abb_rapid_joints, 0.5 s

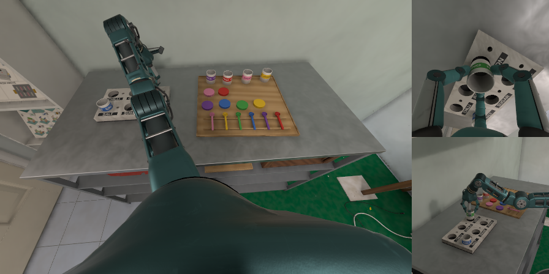R joints -14 77 46 -16 -85 -160, 714 121 87, 1 -1 -100, -98 18 -1, 44, tips 0 -30 152, 26 15 152, -27 15 152. Torso joints 431. Base. Camera 99 -15 496, 53 -11 -84, -21 -98 0
MoveAbsJ [-13.7,77.0,45.7,-16.0,-85.2,-160.1], vmax, fine, tool0;
g_MoveTo 44.2;
Set_thumb [0.0,-30.0,151.9];
Set_index [26.3,15.2,152.2];
Set_middle [-26.7,15.4,152.3];
Set_torso [431.3];
Set_base [0.0,0.0,0.0];

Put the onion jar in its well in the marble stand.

MoveAbsJ [-13.6,75.9,46.7,-15.9,-85.1,-160.1], vmax, fine, tool0;
g_MoveTo 29.3;
Set_thumb [0.0,-21.3,148.8];
Set_index [14.0,7.6,147.1];
Set_middle [-15.2,8.7,147.8];
